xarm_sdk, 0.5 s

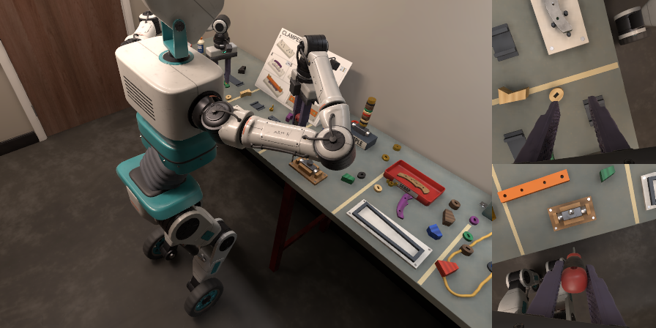R 314 -299 250, 0 0 -100, -42 -91 0, 33. L 436 256 102, -1 -1 -100, -99 17 1, 44. Base. Camera -391 -809 889, 49 52 -70, 75 -65 5
right.set_servo_cartesian([314.1, -299.5, 249.9, 180.0, -0.2, -25.1])
right.set_gripper_position(217)
left.set_servo_cartesian([435.6, 256.3, 101.8, 179.5, -0.5, -99.7])
left.set_gripper_position(291)
base.move(0.0, 0.0, 0.0)

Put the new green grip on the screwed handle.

right.set_servo_cartesian([314.1, -299.5, 250.1, 179.9, -0.2, -25.1])
right.set_gripper_position(0)
left.set_servo_cartesian([503.9, 345.7, 64.4, 180.0, -0.1, -92.7])
base.move(-0.3, 0.0, 0.0)
